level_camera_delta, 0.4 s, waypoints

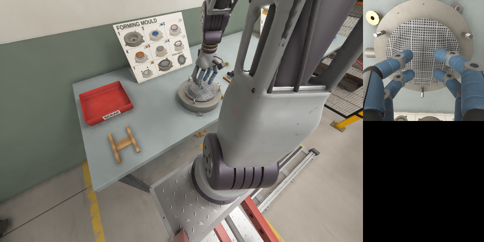R 107 373 494, 2 100 2, -82 2 -58, 30, tips 18 -23 147, 18 23 147, -18 23 147, -18 -23 147. Base. Camera 491, 0 82 57, 100 0 0

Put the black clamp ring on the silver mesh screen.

R502500502499499503501t500499500i500500500m500500500r500501500 B500500500
